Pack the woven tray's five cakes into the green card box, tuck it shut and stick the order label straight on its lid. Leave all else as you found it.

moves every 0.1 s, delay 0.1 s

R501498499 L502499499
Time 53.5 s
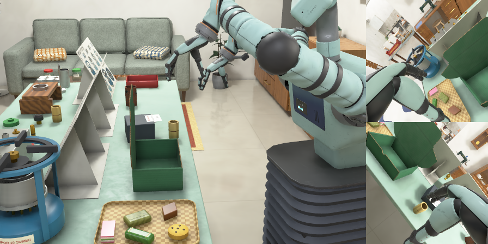C520 R527612657500600500403500476081t513490603i518589604m503590605e614574699 L500573549500600500597500524081t513510603i518411604m503410605e550544486

B499495495
L501498499 B496482482
B491468468
B488458458
B488456456
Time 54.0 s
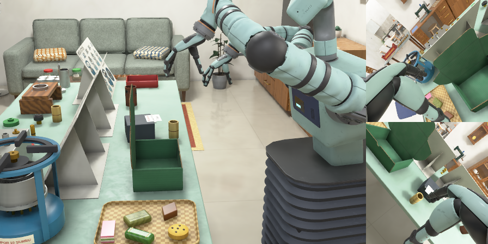C520 R533612672500600501402501483081t513490603i518589604m503590605e621574707 L498573565500600501598499518081t513510603i518411604m503410605e546544498

B490462461
R501497495 B493474474
hold
hold
hold
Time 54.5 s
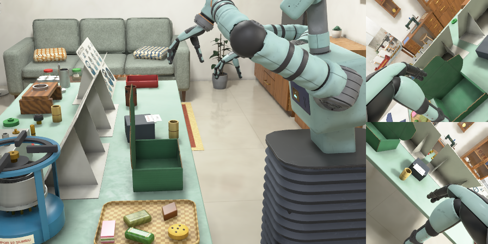C520 R544613697500600499400500492081t513490603i518589604m503590605e636573723 L500573595500600499600500508081t513510603i518411604m503410605e539544522

hold
hold
hold
hold
hold
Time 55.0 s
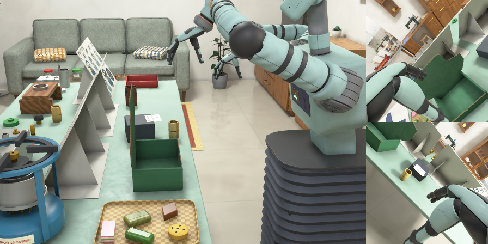C520 R544613697500600500400500492081t513490603i518589604m503590605e637574722 L500573595500600499600500508081t513510603i518411604m503410605e538544524

L497514480499506501500t500499500i500501500m500501500
L494528467498512501500t500495501i500505501m500505500
L492533462498514501500t500496501i500505501
L492533462498514501500t500493501i500507501m500505500
L493533462497513501500i500505500m500505500
